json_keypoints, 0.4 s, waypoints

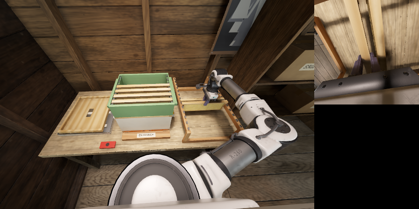R 727 -369 181, 0 0 -100, 100 0 0, 21. Base. Camera 248 -5 733, 65 -4 -76, -5 -100 0
{"arm": {"points": [727.4, -368.8, 300.5, 706.4, -368.6, 180.6, 747.6, -368.7, 180.5]}, "base": [0.0, 0.0, 0.000]}

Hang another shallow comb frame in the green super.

{"arm": {"points": [728.0, -363.6, 467.3, 717.5, -363.6, 347.3, 737.7, -363.6, 347.2]}, "base": [0.0, 0.1, 0.000]}
